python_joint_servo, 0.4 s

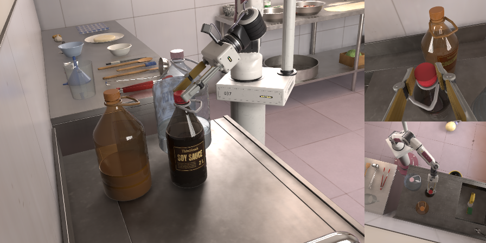R joints -18 35 82 -68 49 -81, 746 26 293, 65 -53 -54, -64 -77 -1, 42. Camera 1620 459 674, -80 -41 -44, -42 91 -8
arm.servo_j([-0.308, 0.603, 1.430, -1.193, 0.860, -1.417])
arm.gripper.move(0.042)

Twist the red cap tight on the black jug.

arm.servo_j([-0.307, 0.608, 1.408, -1.152, 0.879, -1.449])
arm.gripper.move(0.077)
